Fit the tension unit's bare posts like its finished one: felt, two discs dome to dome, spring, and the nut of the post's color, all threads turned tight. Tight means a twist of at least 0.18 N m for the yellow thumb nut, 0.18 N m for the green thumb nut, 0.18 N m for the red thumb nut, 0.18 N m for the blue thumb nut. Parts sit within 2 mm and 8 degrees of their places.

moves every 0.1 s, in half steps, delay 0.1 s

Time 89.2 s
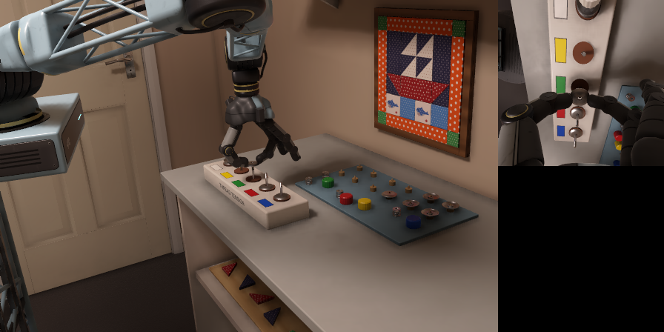C520 R494613561500600500588500548023t500474658i530608669m500520660r470608669e491503452

R501502502
R500502500
R499502498
R500504500
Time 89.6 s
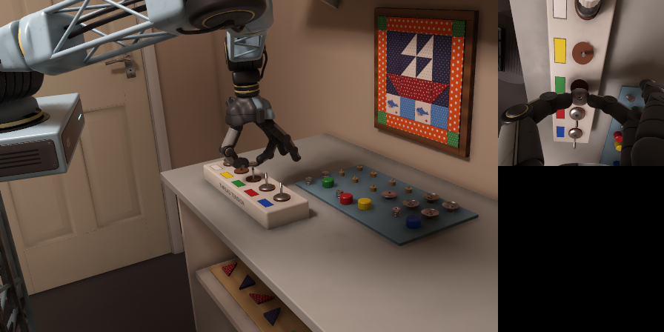C520 R494613561500600500588500548023t500474658i530608669m500520660r470608669e491503453

hold
R500504500
R499508498e503510501
R500510500e503512503
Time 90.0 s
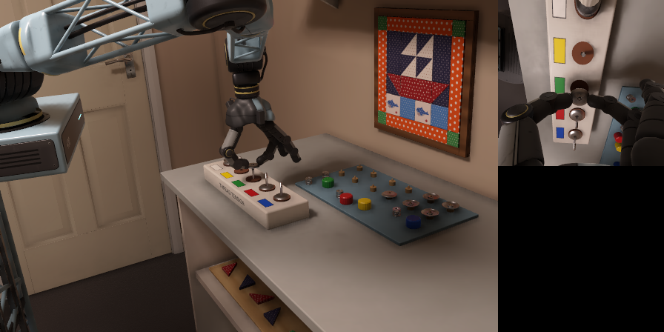C520 R494614561500600500588500548023t500474658i530608669m500520660r470608669e491504453

R500510500e503510501
R500510500m500495497
R499510498
R500510500
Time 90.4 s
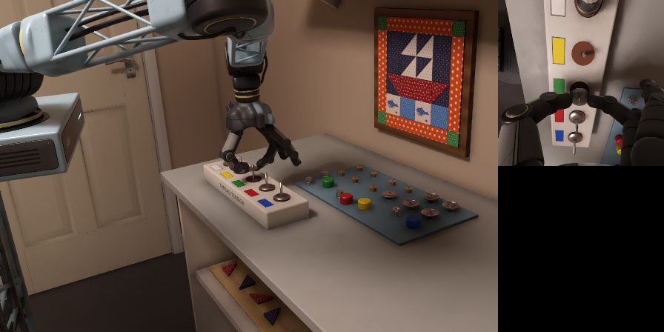C520 R494617561500600500588500548023t500474658i530608669m500520660r470608669e491505453

R500510500
R500510500
R500510500
R500510500
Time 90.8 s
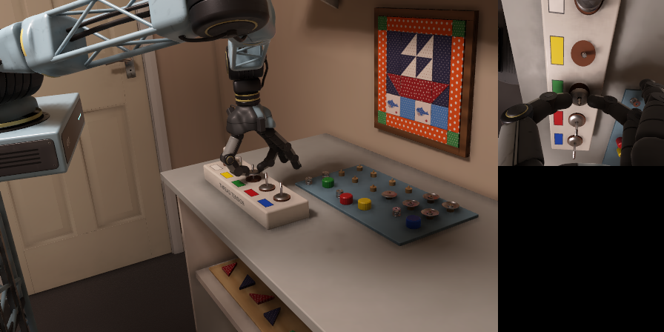C520 R494619561500600500588500548023t500474658i530608669m500520660r470608669e492506453

R500510500
R500510500
R498510501
R498508501e502510499
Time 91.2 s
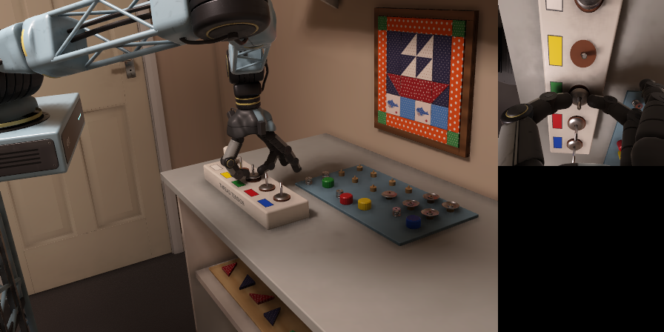C520 R494621561500600500588500548023t500474658i530608669m500520660r470608669e492508454

R500504500
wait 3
Rt500501499m500497499
R500498500t500499500m500499500
Rm500501500
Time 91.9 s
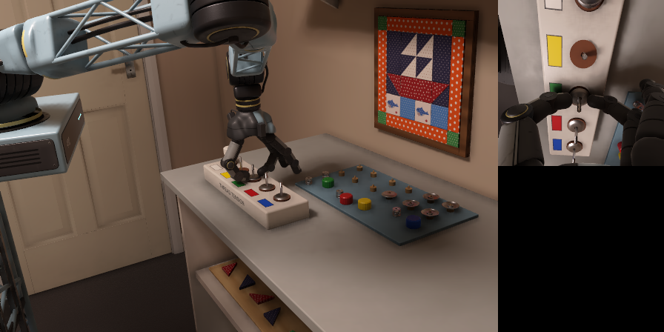C520 R494622561500600500588500548023t500474658i530608669m500520660r470608669e492509454

Rt500499500
Rt500499500m500502500
R500498500t500498500m500502500
R500494500t500495500i500501499m500506500r500501499
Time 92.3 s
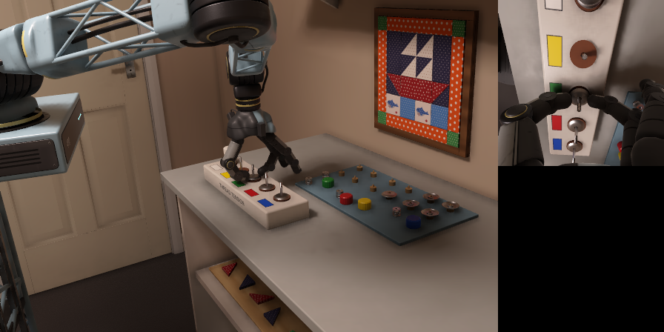C520 R494621561500600500588500548025t500473658i530608669m500521660r470608669e492508454

R499488498t500492500i500509494m500510500r500509494
R499470498t500491501i500511493m500511500r500511493
R502450499t500494501i500510493r500510493e490474491
R518434496500498500500t500497500i500509493r500509493e486468484
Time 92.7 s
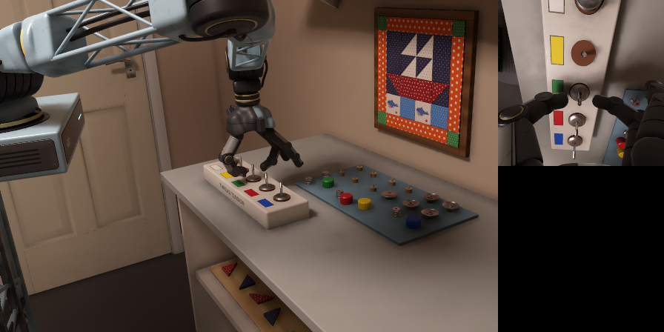C520 R494615561500600500588500548044t500465658i530617663m500532660r470617663e491504453

R540434488498494501500i500507495r500507495e484468480
R575450479498486501500e486482479
R604472471500480500500i500503498r500503498e490502478
R621490465500474500500e496520478
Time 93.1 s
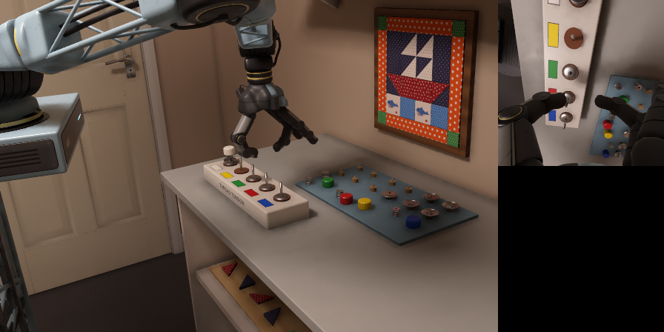C520 R508605557500600500583500556046t500464658i530624657m500533660r470624657e488501448

R624498462500470500500t500501500e502526487
R623506464500468500500e505526496
R626510466499466498500e507528502
R623514464499466498500e512536509
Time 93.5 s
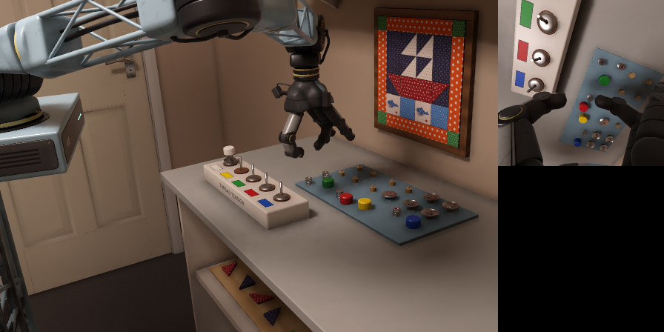C520 R534605549499600500568500574046t500464658i530624658m500533660r470624658e489507447

R623518464499466498500e516542515
R619528466499470496500e516540520
R612538468499474496500e518542527
R593544475499480496500e515544524
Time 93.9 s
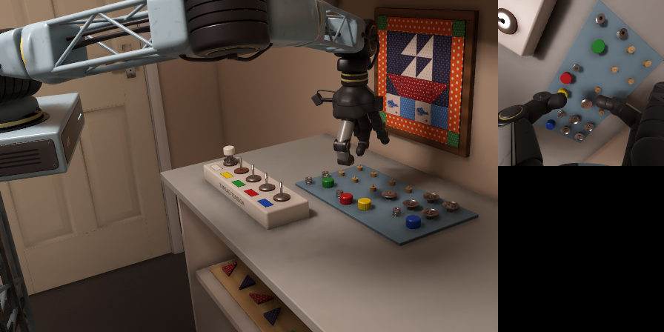C520 R559611542499600500550501587046t500464658i530624658m500533660r470624658e493516451

R574544480499486498500
R550542486499492498500
R535534492499496496500
R520528495
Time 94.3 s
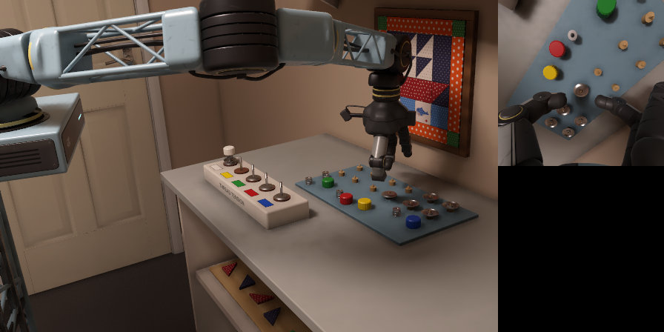C520 R571619538499600500543501590046t500464658i530624658m500533660r470624658e495523456

R510520499501498497500
R504512499
R500506500
hold
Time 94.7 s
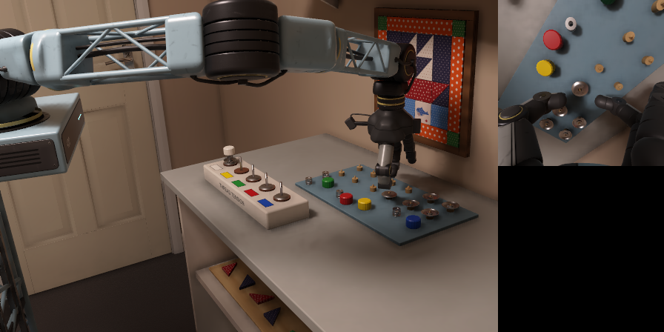C520 R573622538500600500542500591046t500464658i530624658m500533660r470624658e496525456

hold
hold
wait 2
R500516500e499514498
R500532500e503526503
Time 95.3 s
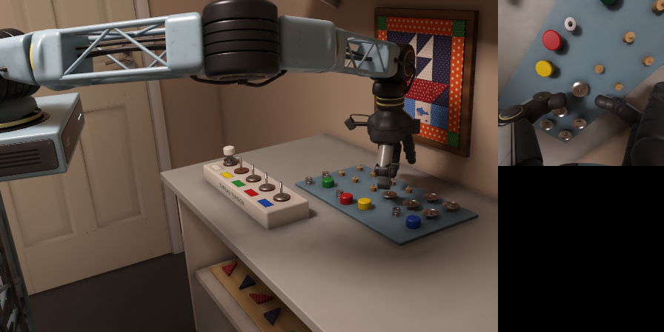C520 R573622538500600500542500591046t500464658i530624658m500533660r470624658e496526456

R500536500
R500528500
R499520498
R500514500
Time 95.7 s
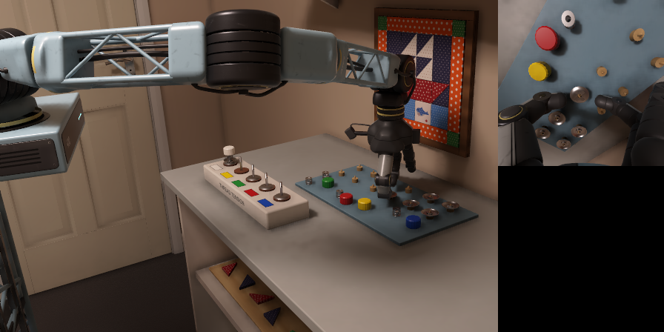C520 R573629538500600500542500591046t500464658i530624658m500533660r470624658e496529457

R500508500
hold
R500502500
hold
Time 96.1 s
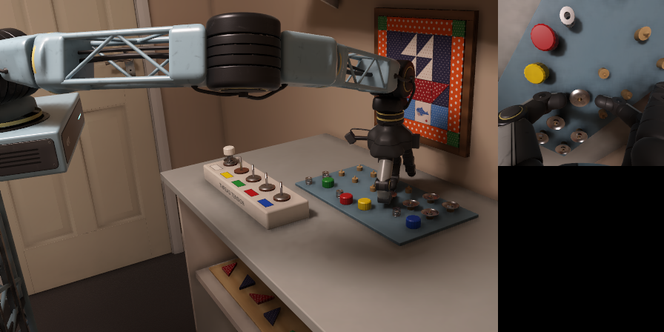C520 R573631538500600500542500591046t500464658i530624658m500533660r470624658e496530457

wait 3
Rt500502500m500497500
Rt500503500m500495500
hold
Rt500505500m500495500
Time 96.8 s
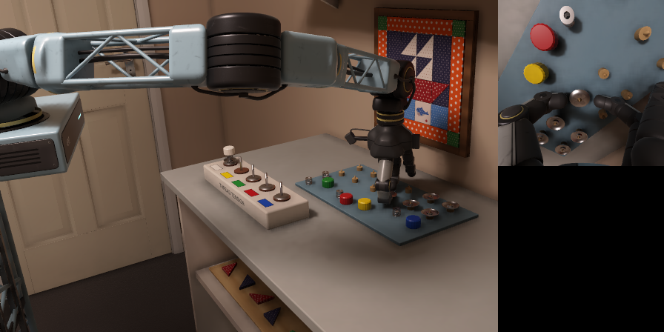C520 R573631538500600500542500591040t500466658i530624658m500530660r470624658e496530457

Rt500506500m500495500
Rm500495500
Rm500495500
Rt500503500m500495500
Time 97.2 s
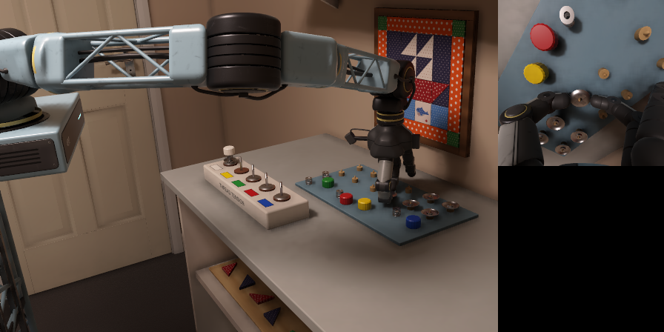C520 R573631538500600500542500591030t500471658i530624658m500525660r470624658e496530457

Rt500498500m500499500
Rt500500499i500499500m500497498r500499500
Rt500501499i500496503m500496498r500496503
Rt500504499i500495504m500495498r500495504
R500498500i500497502r500497502
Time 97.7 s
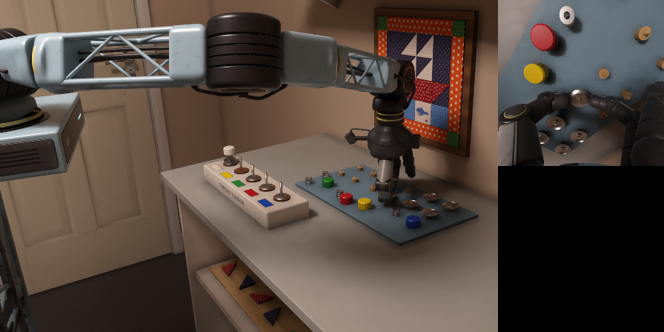C520 R573631538500600500542500591028t500471657i530618663m500522659r470618663e496530457

R500496500i500499500r500499500
R500494500t500503499m500497500
R500490500i500503498r500503498
R498474501t500503499e499490496
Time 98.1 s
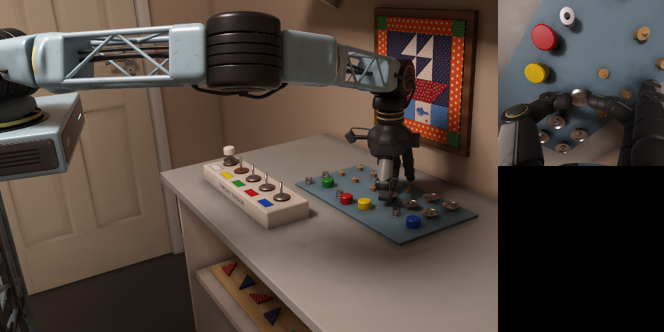C520 R573630538500600500542500591024t500473657i530611668m500520659r470611668e496529457

R496454501t500503499m500496499e498480494
R479436507500504500500e493460487
R449426523500508500500e489446481
R418430538500512500500e486442478
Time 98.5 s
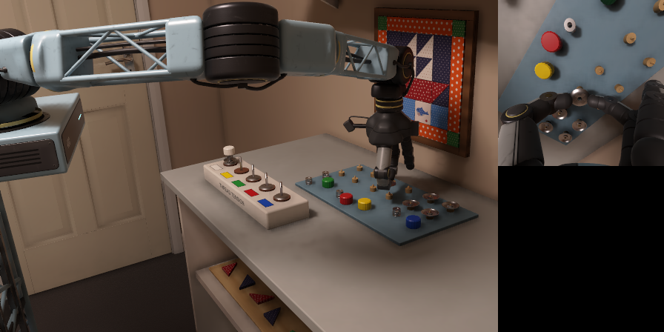C520 R570619539500600500544500590023t500474657i530615665m500520660r470615665e495521454

R396438548498516501500e488448483
R384452550499522503500e486450486
R379466554501526502500e489454493
R377478555501530502500e494464502
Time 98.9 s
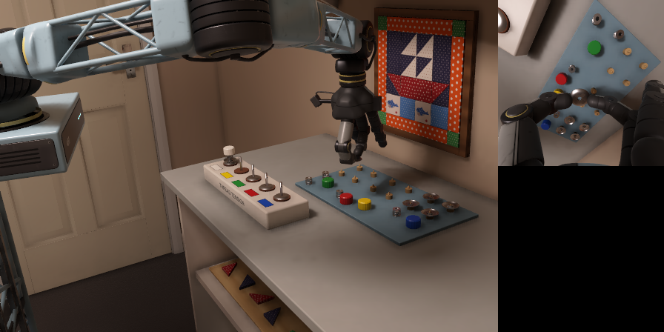C520 R548607549501600500556500583023t500474657i530615665m500520660r470615665e492510451

R376486557501532502500e497468510
R374492558501532504500e500472519
R373496556501532504500e503474527
R373498556501530502500e507480531
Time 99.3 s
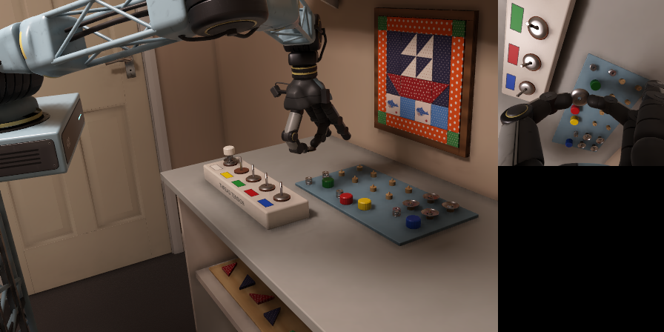C520 R522604561501600500573499568023t500474657i530615665m500520660r470615665e491503454

R373500556501528502500e510484539
R383504553501524504500e511488543
R398508547501518504500e512492545
R420512537501512502500e512500538
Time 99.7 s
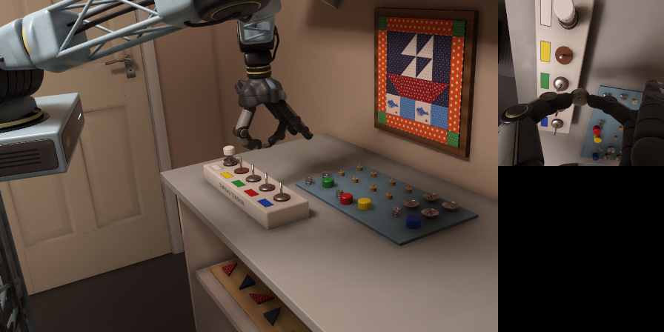C520 R497605572501600500585499553023t500474657i530615665m500520660r470615665e493500463

R443520525501508502500e510508535
R465524515e508510523
R484522508501502502500e507514513
R493516505e505512507
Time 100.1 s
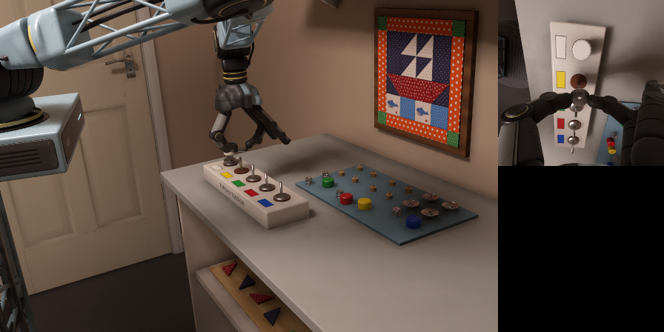C520 R486609577500600500588500548023t500474657i530615665m500520660r470615665e495501469

R496510501e503510501
R497506499
R499502498
hold
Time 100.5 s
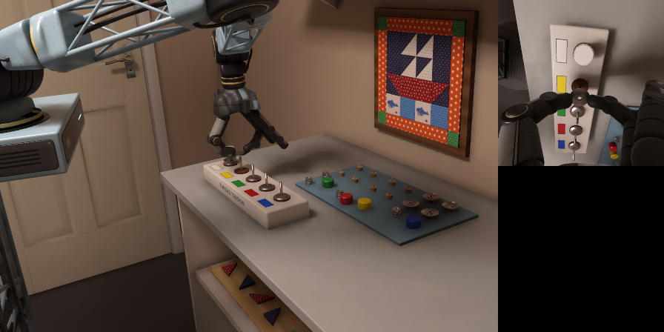C520 R485611577500600500588500548023t500474657i530615665m500520660r470615665e496502469

hold
R500500500
hold
Rt500504499m500495498
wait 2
R500502500
R500506500
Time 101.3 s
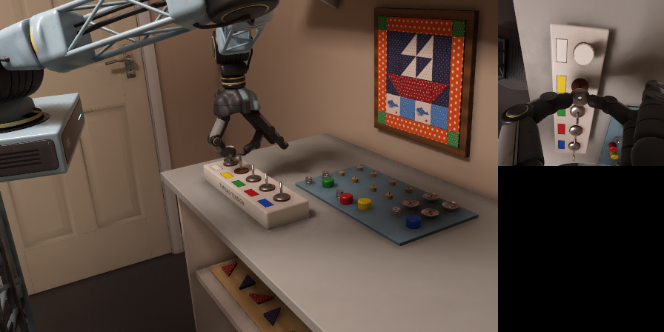C520 R485611577500600500588500548023t500474658i530615665m500520660r470615665e496502469

R500508500
R500506500
R500504500
hold
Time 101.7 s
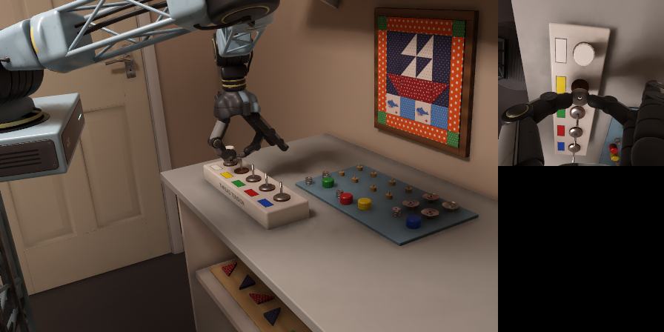C520 R485613577500600500588500548023t500474658i530615665m500520660r470615665e496503469

R500502500
R500502500
R500504500
hold
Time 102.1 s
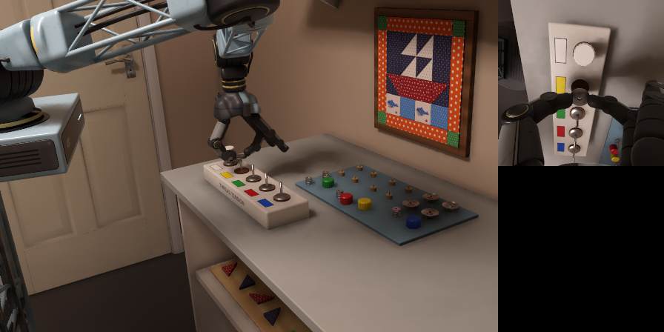C520 R485613577500600500588500548023t500474658i530615665m500520660r470615665e496503469

R500502500
R500502500
R500504500
R500508500
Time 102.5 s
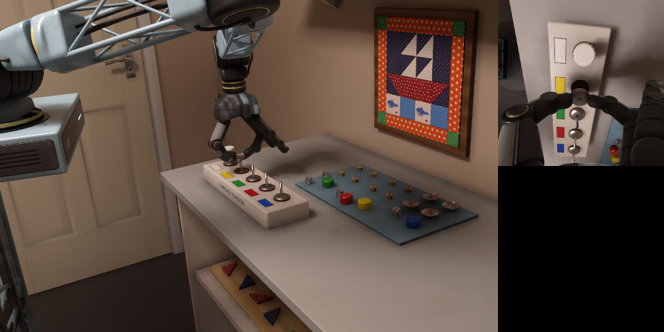C520 R485614577500600500588500548023t500474658i530615665m500520660r470615665e496504469

R500510500
R500510500
R500510500e503512501
R500510500
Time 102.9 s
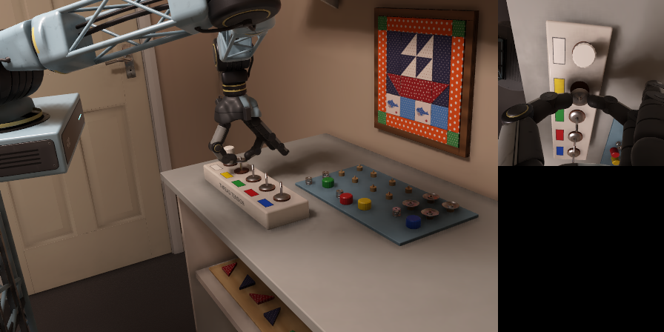C520 R486616577500600500588500548023t500474658i530615665m500520660r470615665e497505470

R500510500
R500510500
R500512500
R500512500
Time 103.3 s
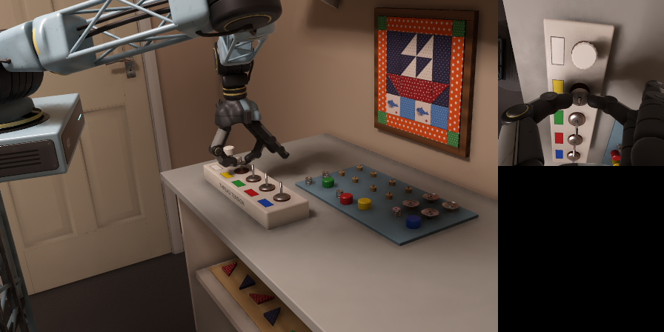C520 R486618577500600500588500548023t500474658i530615665m500520660r470615665e497507470

R500510500
R500508500
R500510500
R500510500
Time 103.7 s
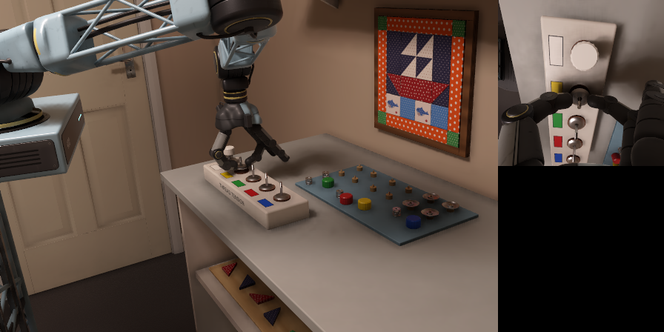C520 R486621577500600500588500548023t500474658i530615665m500520660r470615665e497508471

R500508500
hold
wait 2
Rt500502500m500497499
R500498500t500501500m500499500
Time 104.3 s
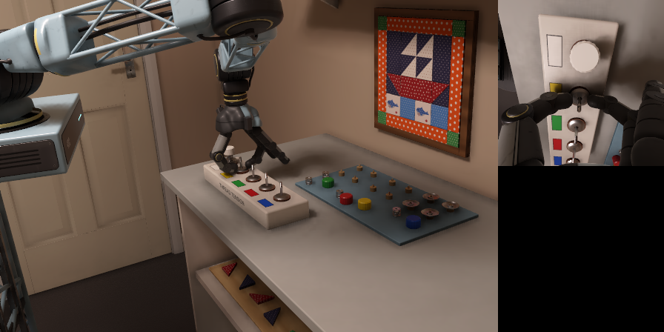C520 R486622577500600500588500548023t500474658i530615665m500520660r470615665e497508471

Rt500499500m500501500
hold
Rt500498500m500502500
R500498500t500498500m500502500
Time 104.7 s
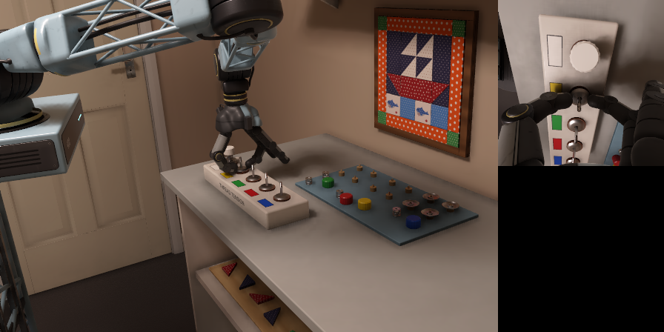C520 R486621577500600500588500548024t500474658i530615665m500521660r470615665e497508471

R498494501t500495500m500506500e501504496
R497488499t500492500i500505496m500509500r500505496
R499468498t500491501i500506495m500510500r500506495
R504446499i500506495r500506495e490466491
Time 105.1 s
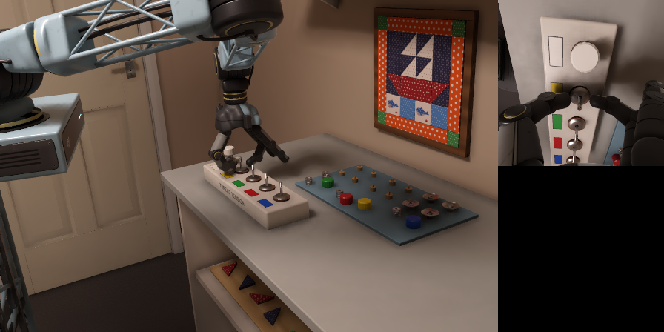C520 R485620577500600500588500548036t500469658i530617664m500528660r470617664e497507470

R520432491500504500500t500497500i500505495r500505495e486462478
R545436478500508500500i500505496r500505496e482466466
R581454465500514500500i500504496r500504496e482478455
R607474453500522500500e483494453
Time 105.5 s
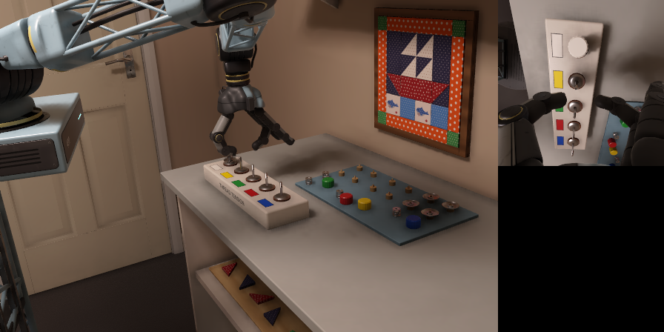C520 R490608575500600500589500545045t500464658i530620661m500533660r470620661e494500466

R619490447500528500500i500505496r500505496e486504456
R622500444500532500500e490508465
R623504445500534500500e494514470
R623506445499536498500i500501499r500501499e497516480
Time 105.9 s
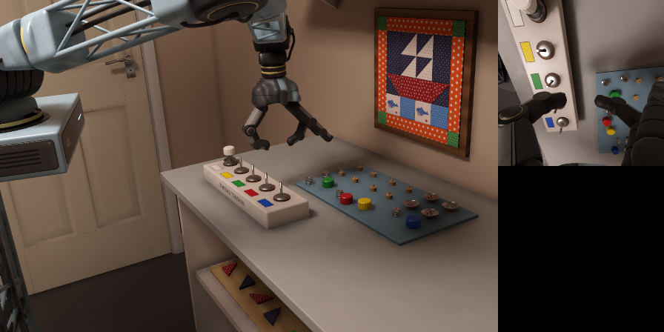C520 R517605563500600500597500525046t500464658i530624658m500533660r470624658e491502455

R623508445499538498500e500516487
R621510446499540498500e502518495
R621514446499540498500e504520499
R621518446499540498500e510526509
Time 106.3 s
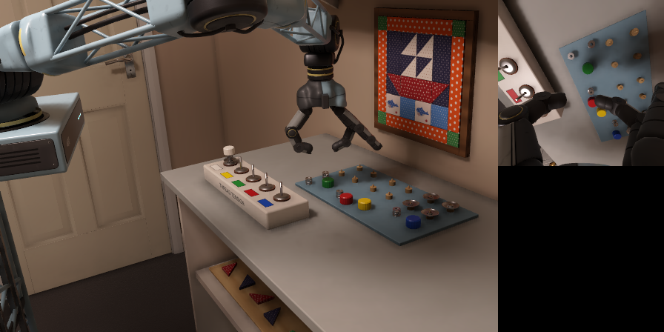C520 R543606551499600500600501497046t500464658i530625657m500533660r470625657e492506453

R622522448499538498500e512530515
R622526448499536498500e513536519
R618530449499534496500e516540526
R614534451499530496500e519542536
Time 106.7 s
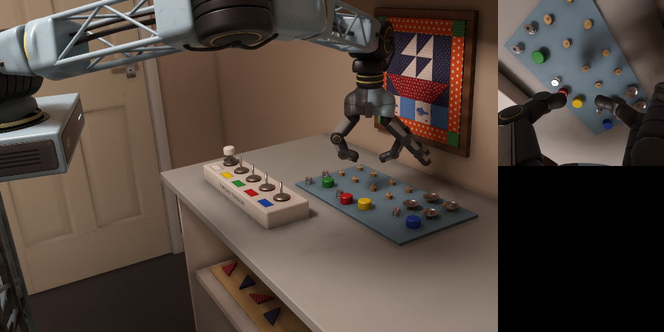C520 R568611540498600500595502470046t500464658i530625657m500533660r470625657e495514457

R602532457499524496500e517542536
R585528463499518496500
R565524473499512496500
R549520482499508496500
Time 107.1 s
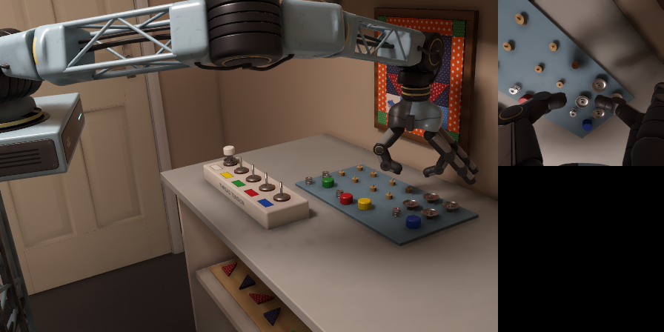C520 R586617531499600500589501455046t500464658i530625657m500533660r470625657e497521463

R530518489
R517514494499502498500
R509508497
hold
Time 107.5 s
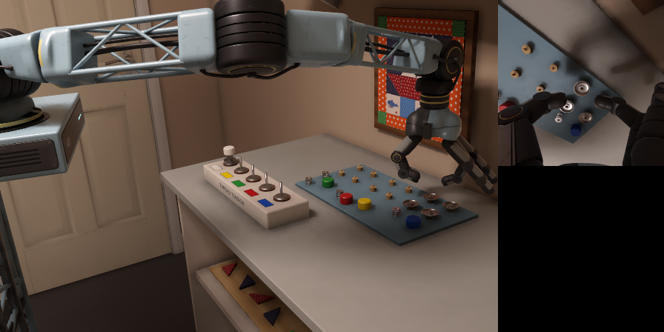C520 R594621528499600500587501451046t500464658i530625657m500533660r470625657e499525468

R501502502
hold
hold
R500500500
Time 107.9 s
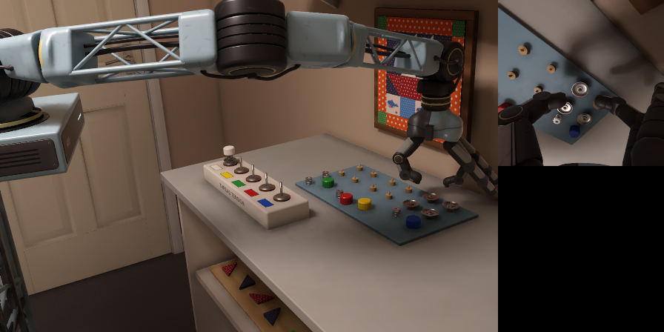C520 R595621528500600500587500451046t500464658i530625657m500533660r470625657e499525469

hold
hold
R499516498
R501530496e503522501
R501534497e500524500
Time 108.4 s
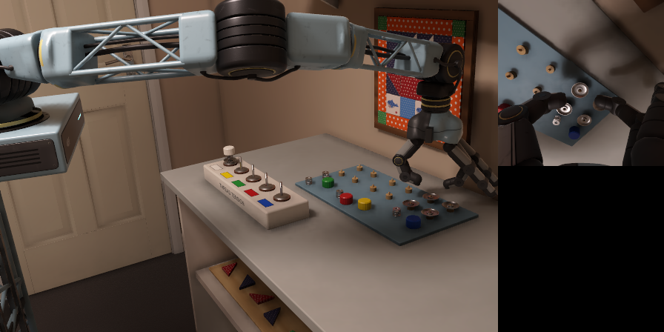C520 R595624527500600500587500452046t500464658i530625657m500533660r470625657e499527469

R500528500e500520500
R498518501
R500514500
R500510500
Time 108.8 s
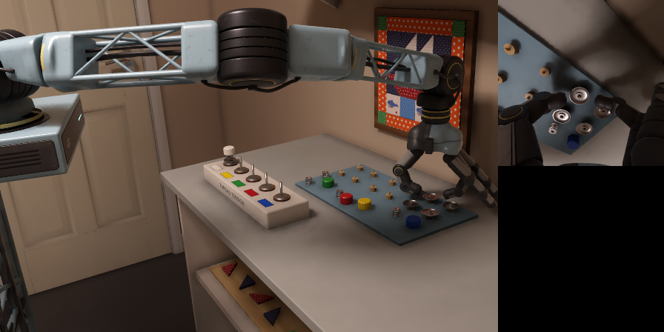C520 R595629527500600500587500452046t500464658i530625657m500533660r470625657e499530469

hold
hold
R500500500
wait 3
Rt500502500m500496500
Rt500504500m500495500
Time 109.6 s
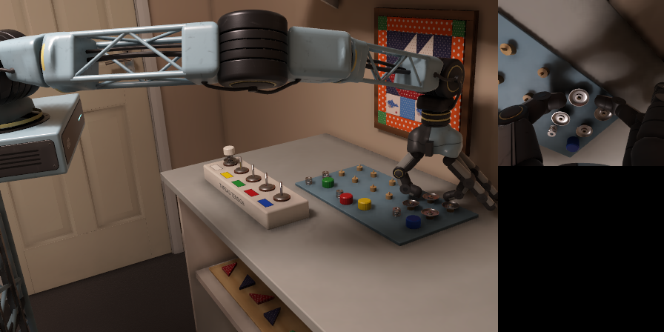C520 R595630527500600500587500452045t500464658i530625657m500533660r470625657e500531469

Rm500495500
Rt500504500m500495500
Rt500506500m500495500
Rm500495500
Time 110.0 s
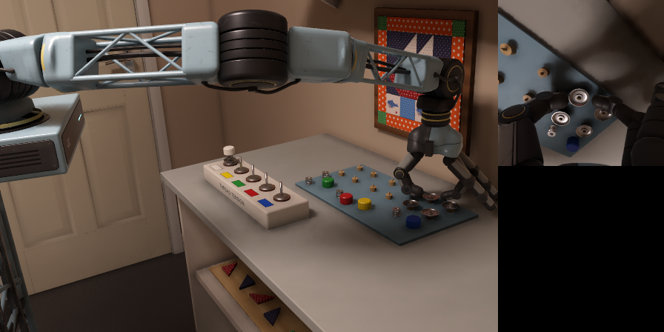C520 R595630527500600500587500452034t500469658i530625657m500526660r470625657e500531469

Rm500495500
Rt500503500m500495500
Rt500499499m500499499
Rt500501499i500497503m500496498r500497503
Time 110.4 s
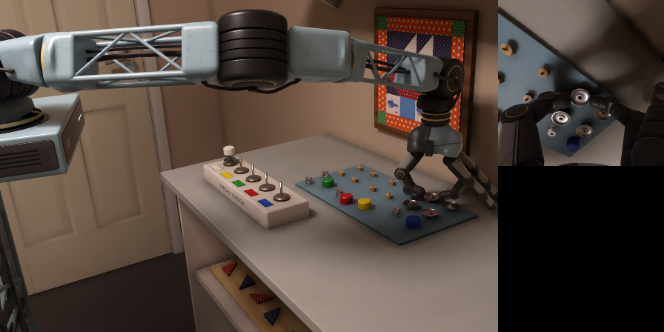C520 R595629527500600500587500452029t500471659i530625657m500523661r470625657e500531469

Rt500502498i500493506m500495497r500493506
Rt500503499i500493506m500495498r500493506
R500500500t500503499i500492506r500492506
R500498500t500503499i500492506r500492506
